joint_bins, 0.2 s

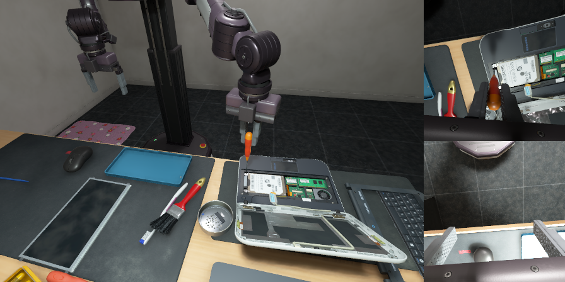R joints 14 -7 -37 91 10 -106 28, 442 32 925, 0 0 -100, 0 100 0, 110. L joints 57 22 20 18 25 -77 -68, 601 535 899, 0 0 -100, 24 97 0, 17. Torso joints 836. Camera 1023 550 1227, -75 -20 -63, -23 97 -4

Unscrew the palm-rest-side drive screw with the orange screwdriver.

128 128 128 128 128 128 128 255 129 128 128 126 130 129 211 1 128
